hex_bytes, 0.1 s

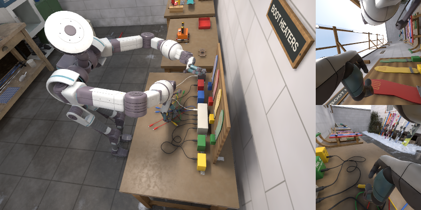R -16 1080 712, 33 87 -37, -73 -1 -68, 11, tips 24 36 133, 26 80 135, 8 54 93. L 207 763 833, 72 6 -69, 54 57 62, 11, tips 24 -36 133, 26 -80 136, 9 -54 93. Base. Camera 1127, -9 78 62, 99 11 0

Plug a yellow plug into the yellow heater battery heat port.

8188018598EF7EB784E8B800800800800800800800800800800800800800800800E86800800800800800800800800800800800800
